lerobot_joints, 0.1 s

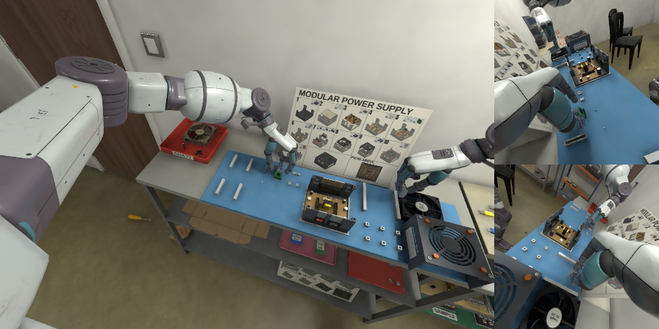R joints 56 58 -43 89 102 -79 -68, 645 -369 968, 0 1 -100, 8 100 1, 0, tips 22 45 153, 24 75 155, 9 56 79. L joints 95 30 -108 75 136 -57 -66, 674 32 914, -26 -3 -97, 8 100 -5, 23, tips 21 -28 153, 22 -88 155, 9 -54 93. Torso joints 542. Base. Head 14 48. Camera 140 20 1518, 64 16 -75, 25 -97 0
{"right_j1.pos": 55.8, "right_j2.pos": 58.4, "right_j3.pos": -42.9, "right_j4.pos": 88.8, "right_j5.pos": 101.7, "right_j6.pos": -78.7, "right_j7.pos": -67.9, "right_grip.pos": 0, "right_thumb_x.pos": 22.0, "right_thumb_y.pos": 44.8, "right_thumb_z.pos": 153.3, "right_index_x.pos": 23.8, "right_index_y.pos": 74.6, "right_index_z.pos": 154.9, "right_middle_x.pos": 9.0, "right_middle_y.pos": 55.8, "right_middle_z.pos": 78.9, "left_j1.pos": 95.5, "left_j2.pos": 30.0, "left_j3.pos": -107.9, "left_j4.pos": 75.2, "left_j5.pos": 135.5, "left_j6.pos": -57.5, "left_j7.pos": -66.1, "left_grip.pos": 19, "left_thumb_x.pos": 21.4, "left_thumb_y.pos": -27.8, "left_thumb_z.pos": 153.5, "left_index_x.pos": 22.3, "left_index_y.pos": -88.2, "left_index_z.pos": 154.8, "left_middle_x.pos": 8.5, "left_middle_y.pos": -54.5, "left_middle_z.pos": 92.9, "t1.pos": 542.1, "forward.pos": 0.0, "left.pos": 0.0, "turn_left.pos": 0.0, "pan.pos": 14.3, "tilt.pos": 48.3}

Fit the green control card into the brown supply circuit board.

{"right_j1.pos": 55.8, "right_j2.pos": 58.4, "right_j3.pos": -42.9, "right_j4.pos": 88.8, "right_j5.pos": 101.7, "right_j6.pos": -78.7, "right_j7.pos": -67.9, "right_grip.pos": 0, "right_thumb_x.pos": 23.0, "right_thumb_y.pos": 52.6, "right_thumb_z.pos": 151.2, "right_index_x.pos": 24.8, "right_index_y.pos": 67.6, "right_index_z.pos": 152.9, "right_middle_x.pos": 9.0, "right_middle_y.pos": 55.8, "right_middle_z.pos": 79.1, "left_j1.pos": 95.0, "left_j2.pos": 29.7, "left_j3.pos": -109.0, "left_j4.pos": 74.8, "left_j5.pos": 136.1, "left_j6.pos": -56.6, "left_j7.pos": -67.1, "left_grip.pos": 19, "left_thumb_x.pos": 21.1, "left_thumb_y.pos": -27.7, "left_thumb_z.pos": 153.3, "left_index_x.pos": 21.9, "left_index_y.pos": -88.2, "left_index_z.pos": 154.6, "left_middle_x.pos": 8.4, "left_middle_y.pos": -54.9, "left_middle_z.pos": 92.8, "t1.pos": 542.0, "forward.pos": -0.1, "left.pos": -0.1, "turn_left.pos": 0.0, "pan.pos": 14.3, "tilt.pos": 48.3}
